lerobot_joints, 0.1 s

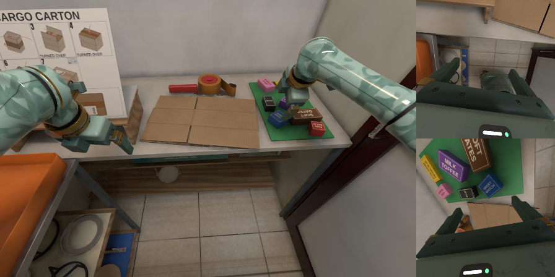R joints 84 28 -70 70 86 -93 -26, 684 -203 129, 41 1 -91, -91 -6 -41, 110. L joints 44 55 -27 131 116 -139 -76, 429 292 143, 26 -1 -97, 0 -100 1, 110. Torso joints 297. Base. Head 5 49. Camera 161 7 510, 66 6 -75, 9 -100 0
{"right_j1.pos": 83.7, "right_j2.pos": 28.0, "right_j3.pos": -69.5, "right_j4.pos": 70.4, "right_j5.pos": 85.8, "right_j6.pos": -93.1, "right_j7.pos": -26.4, "right_grip.pos": 100, "left_j1.pos": 44.1, "left_j2.pos": 55.3, "left_j3.pos": -26.7, "left_j4.pos": 130.8, "left_j5.pos": 116.5, "left_j6.pos": -139.0, "left_j7.pos": -76.4, "left_grip.pos": 100, "t1.pos": 296.6, "forward.pos": 0.0, "left.pos": 0.0, "turn_left.pos": 0.0, "pan.pos": 5.0, "tilt.pos": 48.5}

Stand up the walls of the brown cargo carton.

{"right_j1.pos": 83.8, "right_j2.pos": 27.6, "right_j3.pos": -69.6, "right_j4.pos": 69.9, "right_j5.pos": 85.8, "right_j6.pos": -93.2, "right_j7.pos": -26.4, "right_grip.pos": 100, "left_j1.pos": 43.6, "left_j2.pos": 55.1, "left_j3.pos": -26.2, "left_j4.pos": 130.4, "left_j5.pos": 116.2, "left_j6.pos": -138.8, "left_j7.pos": -77.0, "left_grip.pos": 100, "t1.pos": 296.6, "forward.pos": 2.5, "left.pos": 3.9, "turn_left.pos": -0.1, "pan.pos": 5.0, "tilt.pos": 48.5}
